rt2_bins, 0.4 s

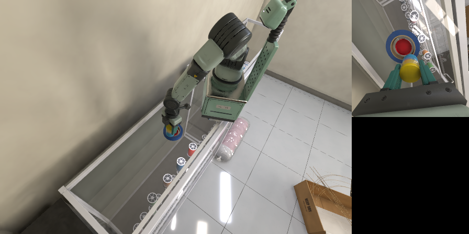R 252 270 95, 0 0 -100, -76 65 0, 46. Camera 191 800 870, 5 -62 -78, -98 -16 7

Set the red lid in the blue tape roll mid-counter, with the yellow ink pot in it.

0 120 102 121 129 128 121 158
